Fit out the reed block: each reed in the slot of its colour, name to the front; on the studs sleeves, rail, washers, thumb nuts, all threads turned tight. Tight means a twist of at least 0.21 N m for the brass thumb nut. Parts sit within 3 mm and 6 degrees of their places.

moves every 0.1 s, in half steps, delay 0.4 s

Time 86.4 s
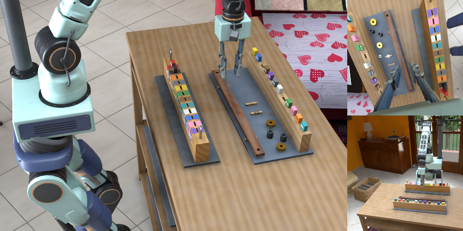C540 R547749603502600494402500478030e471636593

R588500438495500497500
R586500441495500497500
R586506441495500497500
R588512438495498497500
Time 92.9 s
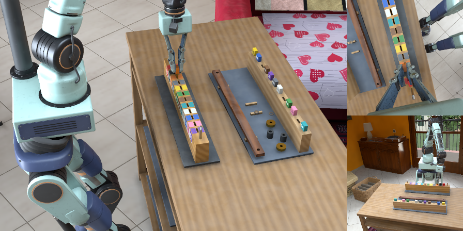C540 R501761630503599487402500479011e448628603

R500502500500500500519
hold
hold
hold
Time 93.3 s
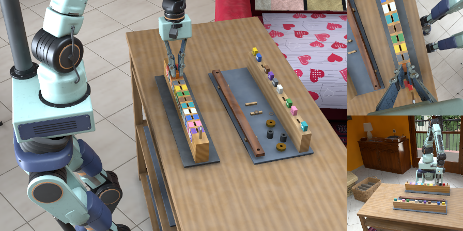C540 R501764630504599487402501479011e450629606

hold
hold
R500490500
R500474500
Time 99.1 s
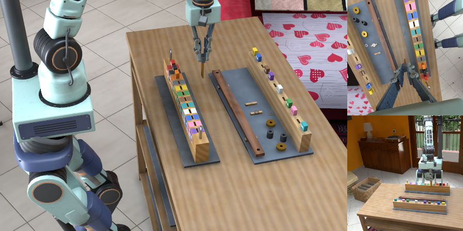C540 R515743620503600501402503479011e448624590

R490510501
R498502500
hold
hold
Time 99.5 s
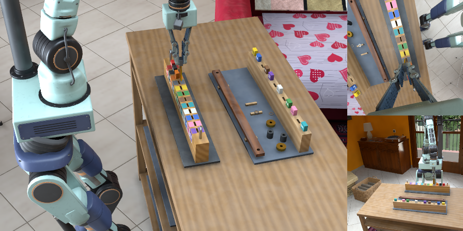C540 R503747621502600500402502479011e442621588

R500502500
R498506500
R498512500
R500518500
R500528500
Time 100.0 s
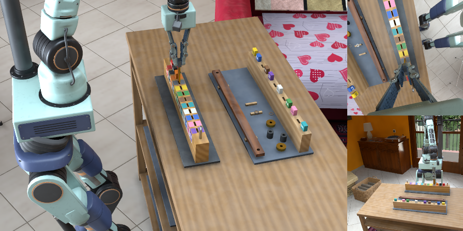C540 R502747621502600501402502479011e442622588

R500538500
R502546501
R502550500
R500546500
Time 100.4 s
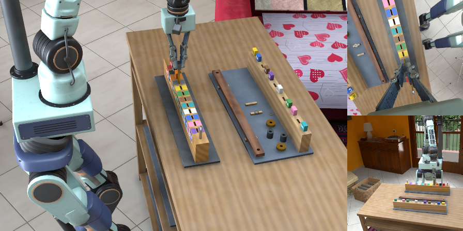C540 R502751621501600500402502479011e443622589

R500534500e518512520
R500518500
R500506500
hold
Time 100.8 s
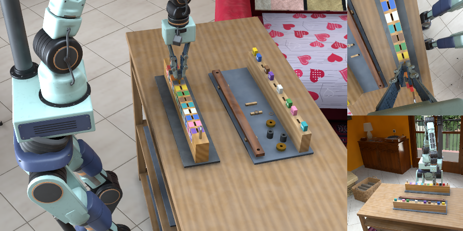C540 R502761621501600500402501478011e449625593

hold
R500502500500500500519
hold
hold
hold
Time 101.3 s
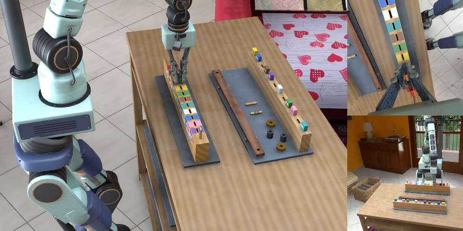C540 R502764621502600500402502478011e452626596

hold
hold
R500490500
R500474500
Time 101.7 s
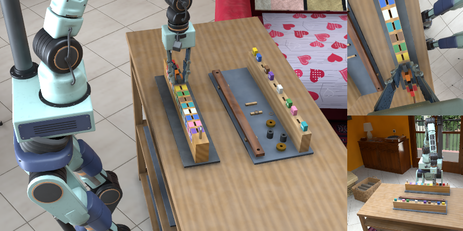C540 R502764621502600500402502478030e452627596

R509452504
R524430514502500500500
R547434529504500501500
R571464544505500503500
R588490554507500504500
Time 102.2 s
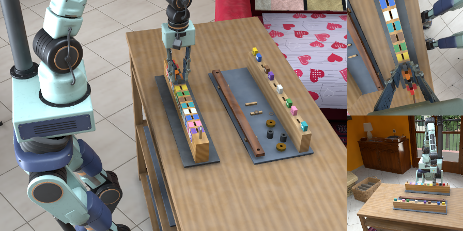C540 R502761621502600500402502479030e449625594

R593500559509498502500
R590500555509498502500
R593500557509500502500
R593502557508500500500
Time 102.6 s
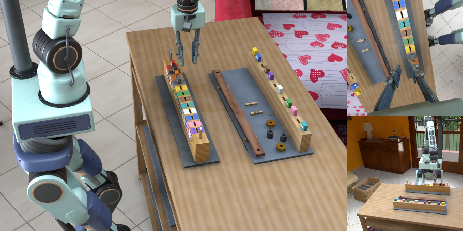C540 R515749629501600504402502479030e454627595

R593502559510498499500
R593500557510498499500
R595500556510500499500e563574527
R591506557508500500500
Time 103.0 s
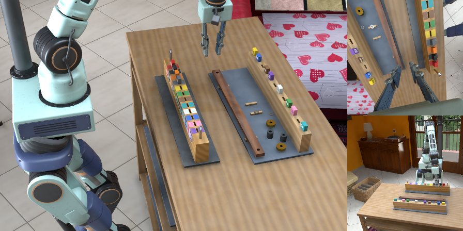C540 R535749641498600509402500478030e469638601

R587512556508500500500
R578530546508500500500
R551562530
R528576520504500499500
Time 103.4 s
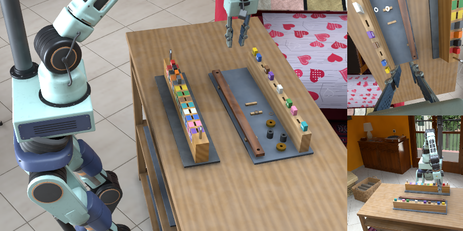C540 R555749654497599515403501477030e484656608

R513562509
R504538501
R500516500501500498500
hold
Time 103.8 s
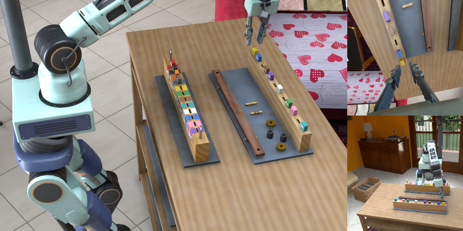C540 R569758662495598519403500476030e495677611

hold
hold
R500500498500500500478
hold
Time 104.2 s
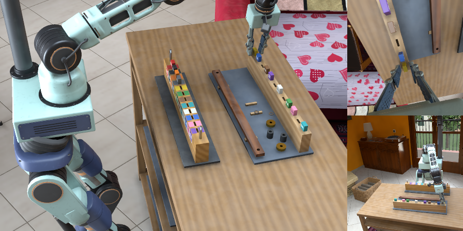C540 R570765663496598520403501476030e495679611

R500500500
hold
hold
hold
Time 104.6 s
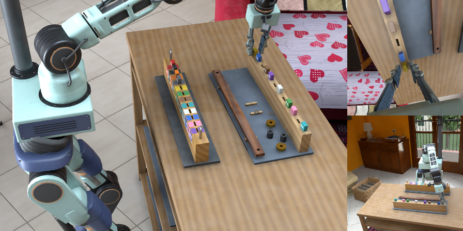C540 R570765663496598520403501476026e495678611

R500492500500500500496
R500472500
R500452500
R500442500
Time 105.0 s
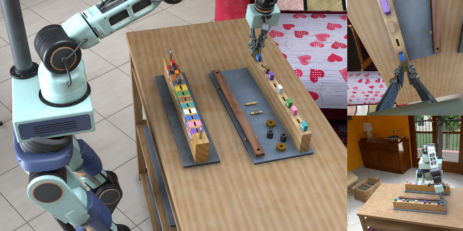C540 R570765663497598520403501476011e495678611

R500438500
R500438500
R487440491
R464444472
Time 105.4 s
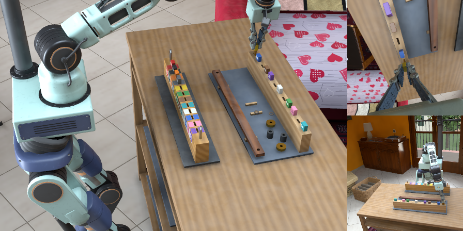C540 R570756663497598520403502477011e494675611

R438458452
R423480439
R414496437499502502500e433404463
R411502436e433420465
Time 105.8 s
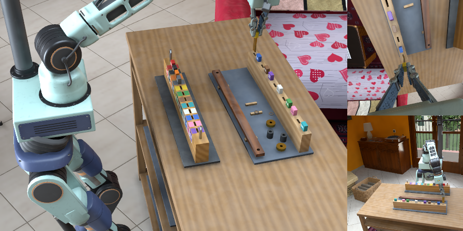C540 R566743660497598520403502477011e490664608

R411502434e435430463
R412500432499500502500e436438461
R415500433e437448462
R413502435499500502500
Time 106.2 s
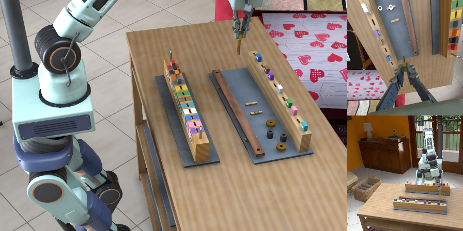C540 R548741647498598521403502478011e475642599

R413502433499502502500
R413500433
R414502437
R416508439
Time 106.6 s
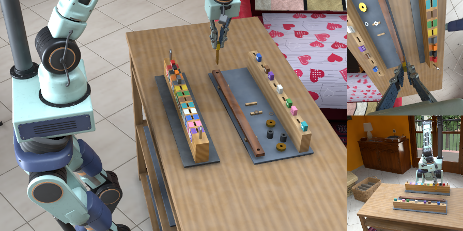C540 R529741632498598521402502478011e460629590

R428518446
R454530464
R481532484
R495520495
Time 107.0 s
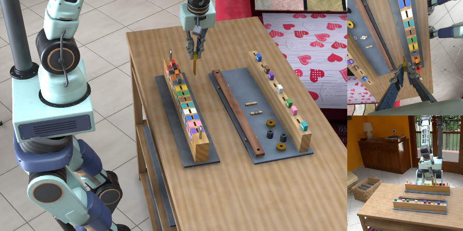C540 R510742618498598521402502479011e445622582

hold
hold
R500498500500502500500
R500500500
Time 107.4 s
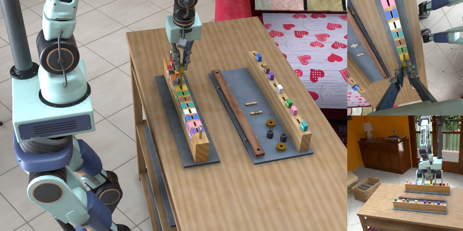C540 R504748613497598520402501479011e443621581

R500502500500500500500
R500506500
R500512500
R500518500
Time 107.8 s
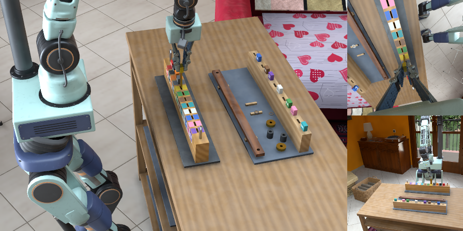C540 R504748613497598520402501479011e443621581

R500526500
R500536500
R500544500
R500548500
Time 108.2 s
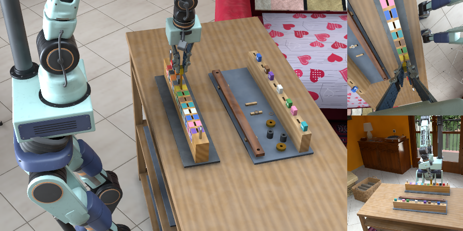C540 R504750613497598520402501479011e445622581

R500544500
R500536500
R500520500
R500506500
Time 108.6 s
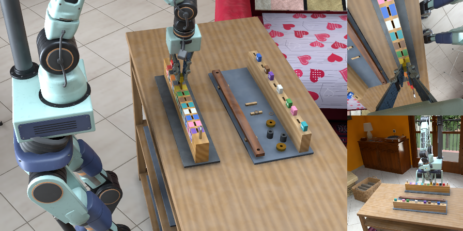C540 R504759613497598520402501479011e452624583

hold
hold
R500502500500500500519
hold
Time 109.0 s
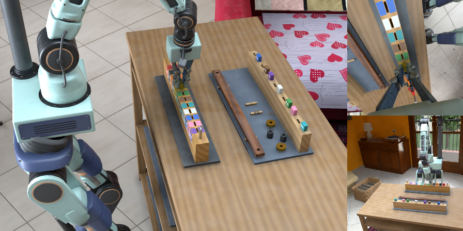C540 R504764613497598520402501479011e456626583

hold
hold
hold
hold
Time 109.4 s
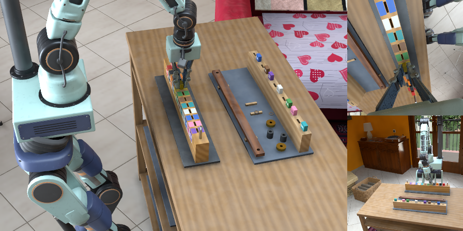C540 R504764613497598520402501479022e456626583

R500492500
R500476500
R506452499
R517428496
R540430488496498501500
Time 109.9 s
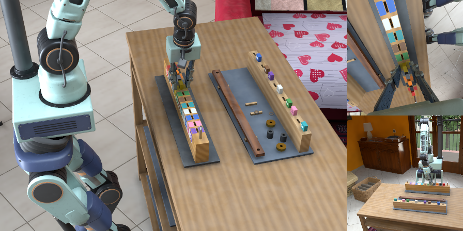C540 R504764613497598520402501479030e455626583

R571454480494498500500
R594478474494500500500
R602494472494500500500
R602500472493498498500e567532518
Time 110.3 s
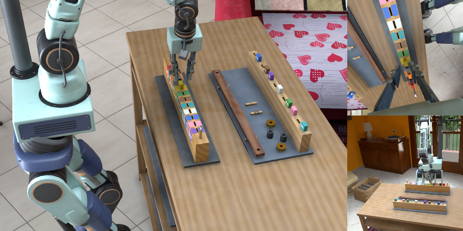C540 R507752612497598520402502479030e448623581

R604502469491500498500e565536519
R602502472493500498500
R604502469493500496500
R604500471493498496500
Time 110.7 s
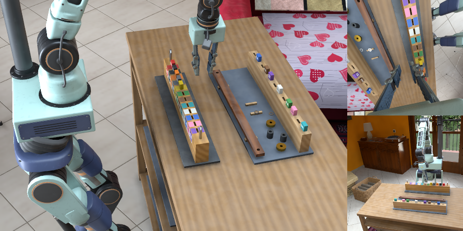C540 R527747606497599515402501478030e461628584

R602500472493500496500
R604500471493500496500
R604500471493500496500
R598506473493500496500
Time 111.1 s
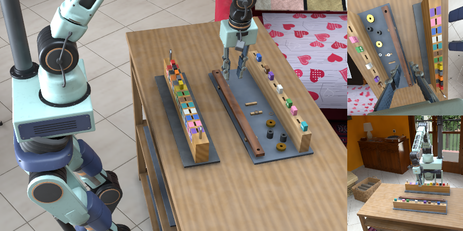C540 R549747600498600509403500478030e475638586

R598518473493498496500
R583540479495498497500
R552568487497500497500
R525578494
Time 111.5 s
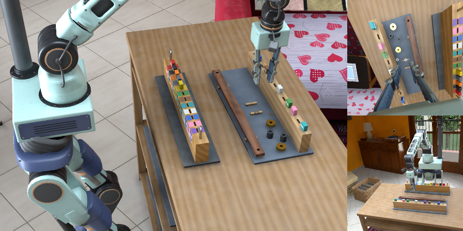C540 R572747594500600503403500477030e490654585

R510562499
R504536501
R500514500
hold
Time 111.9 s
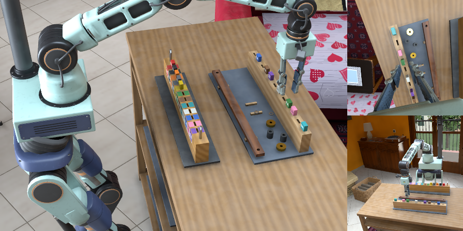C540 R586756590500600500403500477030e500670584

hold
R500500500500500500478
hold
hold
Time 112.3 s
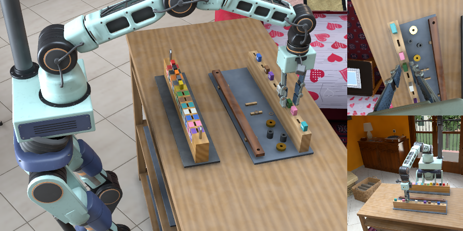C540 R587765590501600500403501477030e502674585

hold
hold
hold
R500498500500500500496
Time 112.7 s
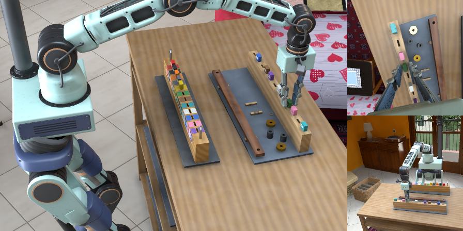C540 R587765590501600500403501477012e502674584

R500482500
R500462500
R500446500
R500442500
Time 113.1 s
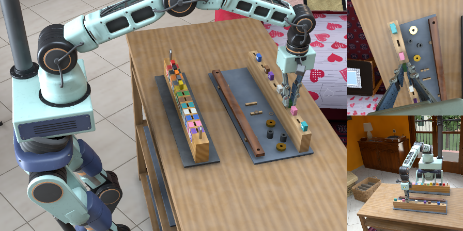C540 R587765590501600500403501477011e502674584

R500440500
R494442501
R467452506e468444512
R432466515
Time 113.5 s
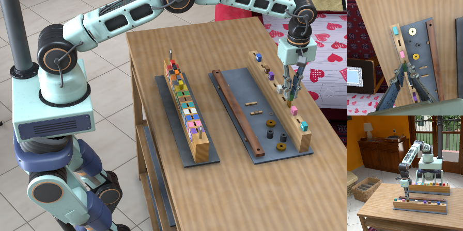C540 R587756590502600500403502477011e500671584

R406478520
R396490520
R394498521499502502500
R396500520
